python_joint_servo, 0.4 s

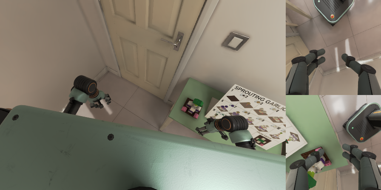R joints -28 35 118 34 -79 -122, 303 -334 852, 10 8 -99, -73 68 -2, 46, tips 0 -32 146, 12 31 146, -12 31 146. L joints -18 25 124 25 -104 -34, 316 309 908, 0 0 -100, -67 74 0, 42, tips 0 30 146, 12 -29 147, -12 -28 146. Torso joints 831. Base. Camera 110 11 1571, 43 8 -90, 19 -98 0
right.servo_j([-0.484, 0.616, 2.052, 0.594, -1.373, -2.133])
right.gripper.move(0.046)
right.move_thumb(0.000, -0.032, 0.146)
right.move_index(0.012, 0.031, 0.146)
right.move_middle(-0.012, 0.031, 0.146)
left.servo_j([-0.311, 0.440, 2.172, 0.429, -1.807, -0.590])
left.gripper.move(0.042)
left.move_thumb(0.000, 0.030, 0.146)
left.move_index(0.012, -0.029, 0.147)
left.move_middle(-0.012, -0.028, 0.146)
torso.move(0.831)
base.move(0.000, 0.000, 0.000)

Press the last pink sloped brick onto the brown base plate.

right.servo_j([-0.573, 0.711, 2.131, 0.619, -1.329, -2.039])
right.gripper.move(0.045)
right.move_index(0.012, 0.031, 0.147)
right.move_middle(-0.012, 0.030, 0.146)
left.move_thumb(0.000, 0.029, 0.146)
left.move_middle(-0.012, -0.029, 0.146)
